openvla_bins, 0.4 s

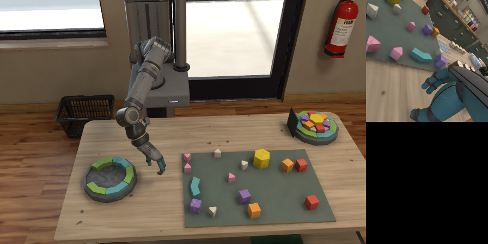R -101 163 1194, -3 73 68, 76 46 -46, 39, tips 13 14 104, 20 65 106, 6 65 105. Base. Camera 974, -1 -76 -66

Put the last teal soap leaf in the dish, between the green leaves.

194 143 113 99 74 110 122 128 128 128 128 128 128 128 128 128 128 128 128
